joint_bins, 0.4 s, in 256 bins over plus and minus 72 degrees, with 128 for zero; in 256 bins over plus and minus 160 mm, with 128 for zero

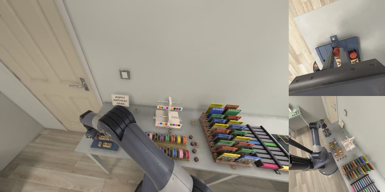R joints -62 61 56 2 58 -28, 336 542 45, 0 8 -100, 100 -2 0, 20. Torso joints 495. Base. Camera 25 164 729, 76 7 -65, 10 -100 0

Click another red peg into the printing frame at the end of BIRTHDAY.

128 130 128 128 127 128 0 128 128 128 128
